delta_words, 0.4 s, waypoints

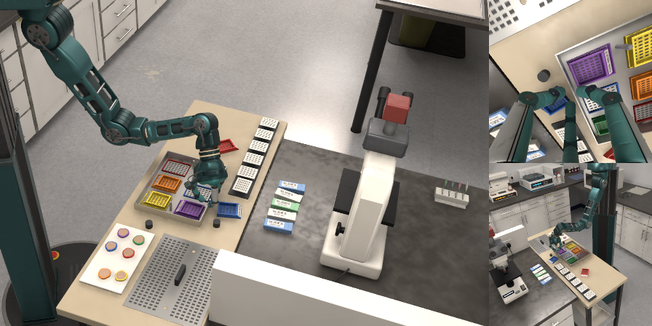R -12 1186 1160, -1 100 0, -35 0 93, 20, tips 0 -18 153, 17 10 153, -15 9 152. Base. Camera 2136, 5 66 75, 100 -8 0

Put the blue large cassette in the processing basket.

R right 62 up 1 away 33 cw 24 close 1t500500500i499499500m499500500 B500500500
